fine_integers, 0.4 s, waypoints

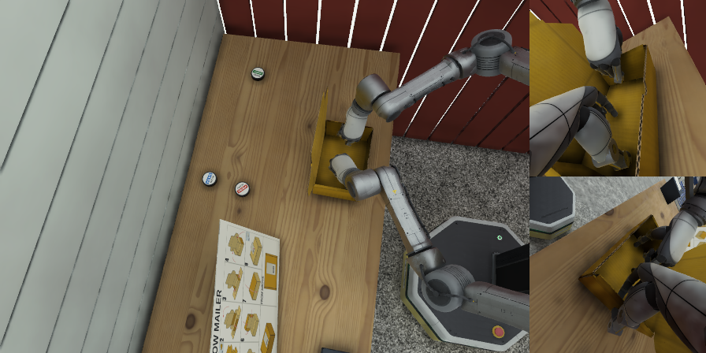R 656 -331 43, 30 -36 -88, 3 93 -36, 6, tips 17 35 121, 19 66 123, 7 48 70, -11 46 62. L 645 -178 17, 1 0 -100, -55 83 0, 47, tips 12 -7 133, 16 -94 134, 7 -47 80, -11 -44 71. Base. Camera 718 327 1388, 13 -31 -94, -98 -18 -7
65618,-33054,4274,-393,27835,-5312,564,1725,3523,12108,1869,6636,12251,692,4777,6962,-1113,4602,6239,64507,-17844,1745,-9036,30037,-24,4712,1152,-705,13330,1622,-9351,13446,690,-4723,8029,-1063,-4359,7115,0,0,0

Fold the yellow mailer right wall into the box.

65646,-33261,4078,61,28202,-2274,4,1844,5384,11497,2163,4944,11454,692,4873,6868,-1111,4684,6019,64479,-17672,354,-9342,29998,29,3322,1249,-1582,13366,1735,-8817,13474,691,-4725,8038,-1065,-4356,7070,1,2,-2
